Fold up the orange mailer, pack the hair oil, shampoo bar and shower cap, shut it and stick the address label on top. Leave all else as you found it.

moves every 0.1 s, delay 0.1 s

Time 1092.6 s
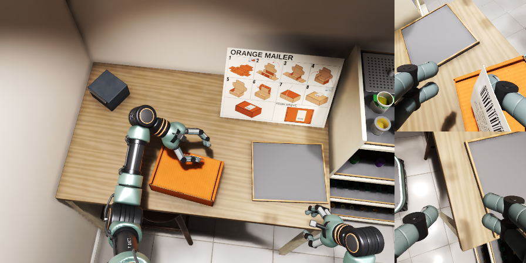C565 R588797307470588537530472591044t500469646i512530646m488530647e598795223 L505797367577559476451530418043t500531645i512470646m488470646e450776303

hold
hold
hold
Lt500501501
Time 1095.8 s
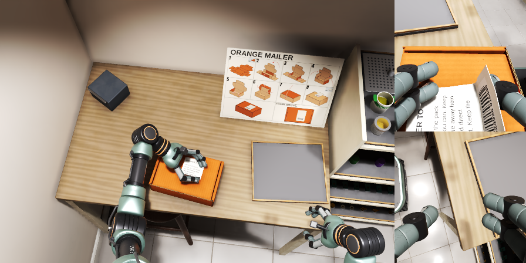C565 R589797306470588537530472591044t500469646i512530646m488530647e598795223 L503822357575557467464494407043t500531645i512470646m488470646e452781297

L499504499495498501500t500501500
L499503499496499500500
L500503499497499500500
hold
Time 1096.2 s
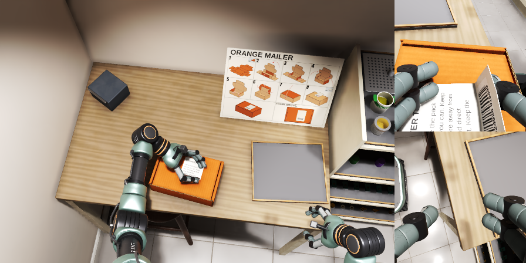C565 R589797306470588537530472591044t500469646i512530646m488530647e598795223 L503823357576555465466487407044t500531645i512470646m488471646e453780299

Lm500499501
hold
Lm500498501
Lt500510500m500499500
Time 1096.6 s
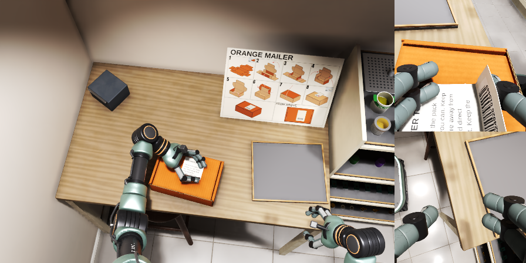C565 R589797306470588537530472591044t500469646i512530646m488530647e598795223 L503823358576554465466487407043t500532645i512470646m488471646e453779299

Lt500524500m500499500
Lt500514502
Lt500510502
Lt500503502
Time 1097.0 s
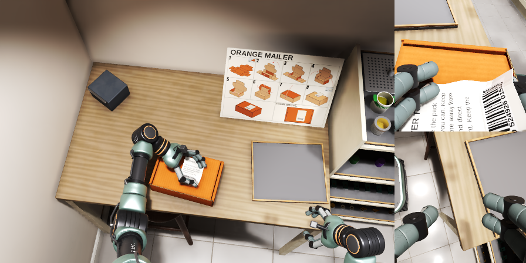C565 R589797306470588537530472591044t500469646i512530646m488530647e598795223 L503823358576554465466487407060t500548646i512470646m488472645e453779299

Lt500502503m500500501
hold
Lt500503502
hold
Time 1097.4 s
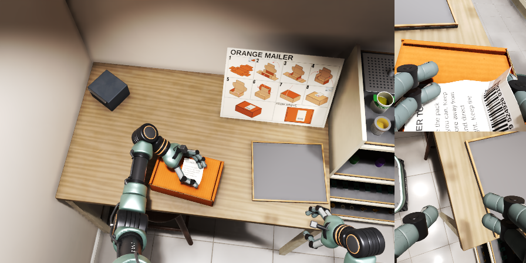C565 R589797306470588537530472591044t500469646i512530646m488530647e598795223 L503823358576554465466487407061t500550650i512470646m488473646e453779299

hold
hold
Lt500521495m500499500
Lt500518496m500499500
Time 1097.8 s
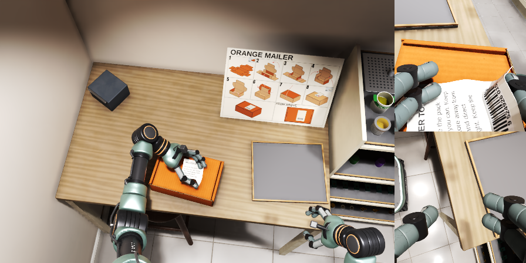C565 R589797306470588537530472591044t500469646i512530646m488530647e598795223 L503823358576554465466487407063t500552650i512470646m488473646e453779299

Lt500518495m500499500
Lt500516494
Lt500514495m500500501
Lt500511496
